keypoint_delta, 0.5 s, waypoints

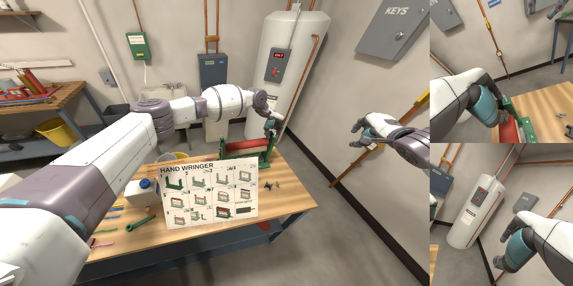R 556 373 428, 19 88 43, 36 -47 81, 23, tips 22 28 153, 22 89 155, 9 54 92. L 314 513 601, 7 98 -17, -93 0 -37, 14, tips 23 -35 153, 23 -83 154, 9 -56 79. Base. Camera 728, 0 69 72, 100 0 0

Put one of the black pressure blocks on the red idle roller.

R501500501498502497501497504t500500500i500500500m500501500 L500500500496500498504500501t500501500i500499500m500501500 B499500500
